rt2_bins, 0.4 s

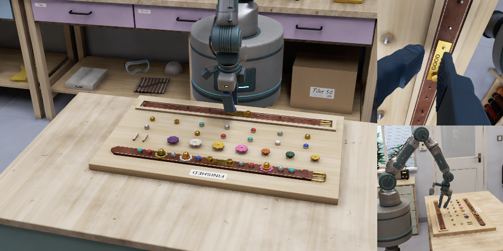R 413 2 81, -28 5 -96, -95 15 29, 22. Camera 1890 63 888, -85 -11 -51, -11 99 -3

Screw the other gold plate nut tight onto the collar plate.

0 145 58 128 129 132 128 193
